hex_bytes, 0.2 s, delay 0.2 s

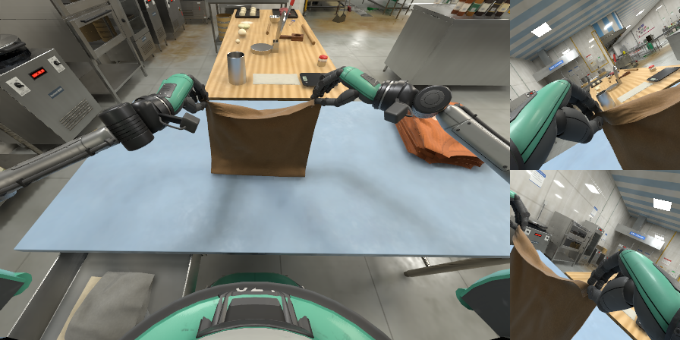R 172 251 433, -55 73 41, -43 -67 61, 0, tips 17 45 121, 21 59 125, 4 59 124, -13 55 122, -28 57 109. L -141 259 429, 25 74 63, -11 67 -74, 0, tips 16 -43 122, 21 -58 125, 4 -56 124, -13 -53 122, -27 -55 109. Base. Head 0 48. Camera 1333, 0 80 61, 100 0 0

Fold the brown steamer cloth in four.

7997FA88B800800800FEE8008008008008008008008008008008008008008008007D57F8899800800800FFF800800800800800800800800800800800800800800800800800800800800
